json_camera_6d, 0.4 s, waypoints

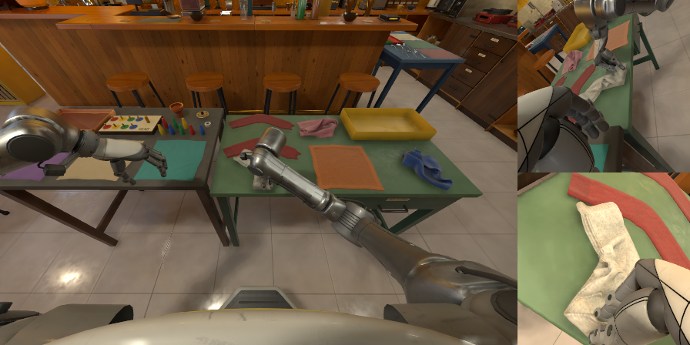R 21 41 707, 0 88 48, 0 -48 88, 0, tips 17 41 136, 27 52 135, 7 53 135, -11 51 132. L -342 13 529, 0 64 77, -87 38 -32, 69, tips 12 -8 134, 25 -94 135, 7 -93 135, -11 -94 131. Base. Head 0 50. Camera 1415, 0 -64 -77
{"right": {"position": [0.021, 0.041, 0.707], "rotation": [-1.000, 0.001, -0.004, -0.004, -0.481, 0.877], "gripper": 0.000, "thumb": [0.017, 0.041, 0.136], "index": [0.027, 0.052, 0.135], "middle": [0.007, 0.053, 0.135], "ring": [-0.011, 0.051, 0.132]}, "left": {"position": [-0.342, 0.013, 0.529], "rotation": [0.497, 0.669, -0.553, -0.868, 0.380, -0.320], "gripper": 0.069, "thumb": [0.012, -0.008, 0.134], "index": [0.025, -0.094, 0.135], "middle": [0.007, -0.093, 0.135], "ring": [-0.011, -0.094, 0.131]}, "base": [0.000, 0.000, 0.000], "head": [-0.002, 0.871]}

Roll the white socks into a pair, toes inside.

{"right": {"position": [0.021, 0.036, 0.717], "rotation": [-1.000, 0.004, -0.003, -0.004, -0.225, 0.974], "gripper": 0.000, "thumb": [0.020, 0.065, 0.127], "index": [0.022, 0.042, 0.131], "middle": [0.006, 0.046, 0.132], "ring": [-0.011, 0.052, 0.132]}, "left": {"position": [-0.341, 0.013, 0.529], "rotation": [0.497, 0.669, -0.553, -0.868, 0.380, -0.320], "gripper": 0.069, "thumb": [0.011, -0.008, 0.134], "index": [0.025, -0.094, 0.135], "middle": [0.007, -0.093, 0.135], "ring": [-0.011, -0.095, 0.131]}, "base": [0.000, 0.000, 0.000], "head": [-0.001, 0.871]}
